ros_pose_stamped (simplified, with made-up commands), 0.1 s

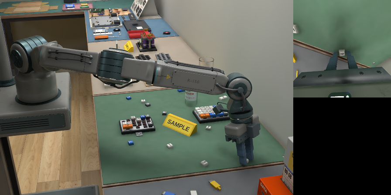R 688 -436 16, 13 -22 -97, 84 54 -1, 26. Base. Camera 249 -1245 652, 15 88 -44, 98 -18 -2
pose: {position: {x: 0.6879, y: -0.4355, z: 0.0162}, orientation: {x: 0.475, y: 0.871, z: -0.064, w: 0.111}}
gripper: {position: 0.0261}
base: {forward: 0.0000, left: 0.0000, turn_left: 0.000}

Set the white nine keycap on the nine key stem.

pose: {position: {x: 0.6875, y: -0.4356, z: 0.0153}, orientation: {x: 0.475, y: 0.870, z: -0.064, w: 0.111}}
gripper: {position: 0.0054}
